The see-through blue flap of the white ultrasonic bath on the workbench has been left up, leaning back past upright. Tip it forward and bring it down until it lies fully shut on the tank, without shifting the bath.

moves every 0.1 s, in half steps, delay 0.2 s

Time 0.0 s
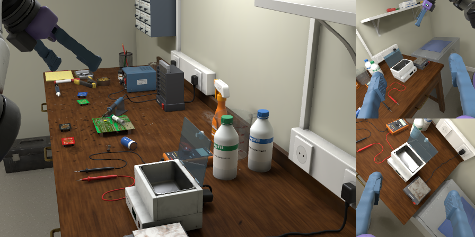C520 R452548448549573547579486440100e444539351 L347547513587511452452499412100e250603527

hold
R509506508500502500500
R523514520502504501500
R536524533502506501500
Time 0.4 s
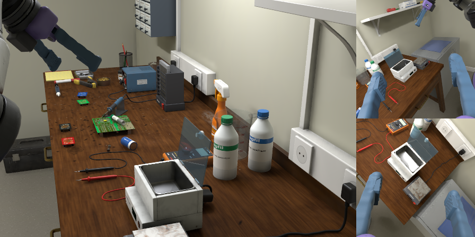C520 R453548449550573547578486439100e445539352 L347547513587511452452499412100e250603527

R549530543502510501500
R557536550502512501500
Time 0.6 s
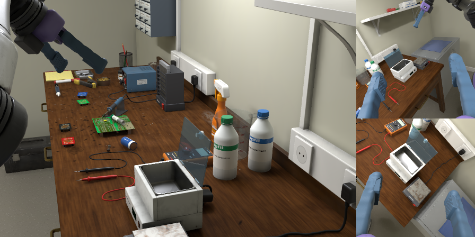C520 R457551452550573546577486438100e447540354 L347547513587511452452499412100e250603527

R563538555503514502500
R566540557503514502500
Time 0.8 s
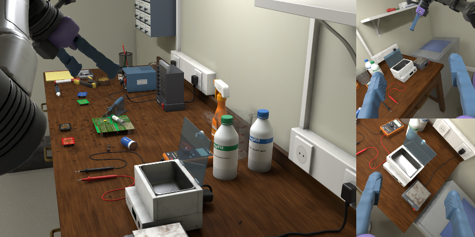C520 R463555458552573544574487434100e451543360 L347547513587511452452499412100e250603527

R566542557503514502500
R564540556503516502500
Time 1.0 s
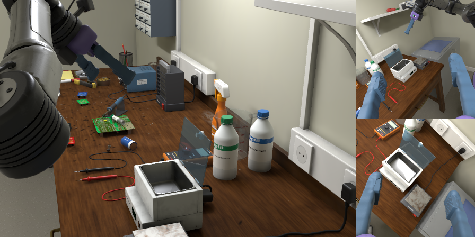C520 R470559464553573542571489430100e456548368 L347547513587511452452499412100e250603527

R565540559504516500500
R565540559504516500500
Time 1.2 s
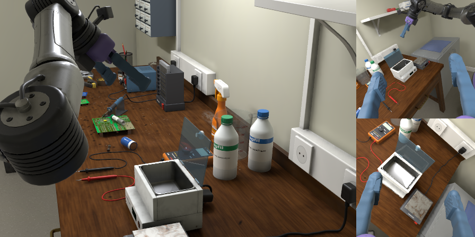C520 R478564470555574540567491426100e459555376 L347547513587511452452499412100e250603527

R566540557503516502500
R566538557503518502500
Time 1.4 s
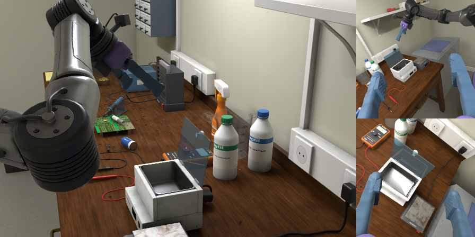C520 R485569477556574537562492422100e461561384 L347547513587511452452499412100e250603527

R566540557504520500500
R566540557504520500500
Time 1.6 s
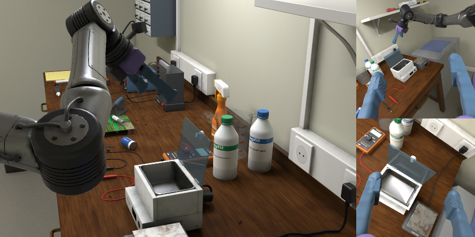C520 R492573483558574534557494418100e462566392 L347547513587511452452499412100e250603527

R564538556504520500500
R561534554506520501500
